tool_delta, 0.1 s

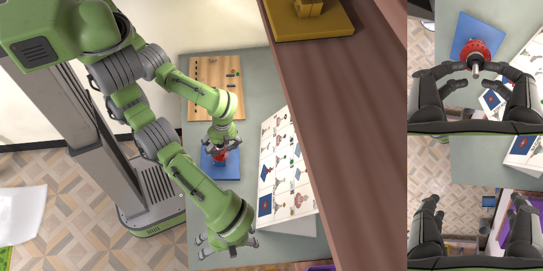R 20 800 165, 0 100 0, 98 0 20, 126, tips 18 -74 147, 18 74 147, -18 74 147, -18 -74 147. L 19 910 516, 0 100 0, 94 0 33, 26, tips 18 21 131, 18 -21 130, -18 -20 130, -18 20 130. Base. Camera 1062, -4 85 53, 100 5 0

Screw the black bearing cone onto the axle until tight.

R500500500 L502508500500500445501t500501500i500500500m500500499r500500500 B500500500
